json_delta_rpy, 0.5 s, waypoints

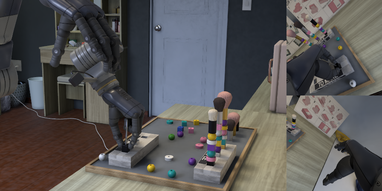R 460 -245 1098, 0 0 -100, 100 0 0, 96, tips 15 -12 123, 21 106 124, 4 106 125, -13 107 122, -28 104 102. L 420 18 860, 0 0 -100, -100 1 0, 4, tips 15 -32 124, 16 -58 125, 7 -45 62, -10 -43 56, -22 -42 51. Base. Camera 822 -856 1198, -37 90 -22, 92 38 1

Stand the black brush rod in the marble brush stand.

{"right": {"rotation": {"roll": -0.1, "pitch": -0.1, "yaw": 0.0}}, "left": {"position": {"x": 0.0, "y": -0.6, "z": -3.5}, "grip": 0.00, "thumb": {"thumb_x": 1.6, "thumb_y": -12.3, "thumb_z": -3.9}, "index": {"index_x": 1.9, "index_y": 13.8, "index_z": -5.1}, "middle": {"middle_x": -0.1, "middle_y": 0.9, "middle_z": 0.4}, "ring": {"ring_x": -0.2, "ring_y": 0.2, "ring_z": -0.1}, "little": {"little_x": 0.7, "little_y": 0.8, "little_z": 0.7}}, "base": {"forward": -0.1, "left": 0.0, "turn_left": 0.0}}
